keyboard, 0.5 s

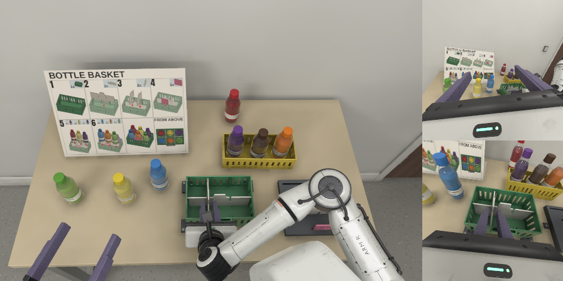R 19 936 341, -3 65 76, 100 1 3, 22. L -240 709 192, 31 8 95, 91 -32 -27, 128. Base. Camera 1812, 2 85 52, 100 -3 0

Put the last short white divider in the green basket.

R> d11 r65 w27 i1 q5 L> d61 f25 w63 k3 e9 j3 x65
